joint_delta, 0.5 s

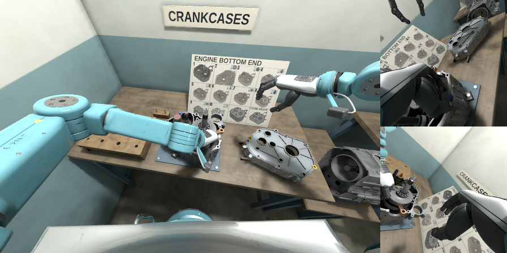R joints 37 75 -21 122 86 -50 -2, 472 -277 301, 22 19 -96, 74 60 29, 48, tips 15 15 125, 21 78 125, 4 78 126. L joints 82 14 -100 115 37 -66 68, 378 -73 137, 0 0 -100, -71 70 0, 8, tips 18 -31 105, 18 -64 108, 7 -43 74. Torso joints 313. Base. Camera 140 -1 601, 61 -1 -79, -2 -100 0

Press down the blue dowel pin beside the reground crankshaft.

R502498499498500498498499t500500500i500500501m500500500 L483505488495477508502501t500501502i500500500m500500500 B500500500
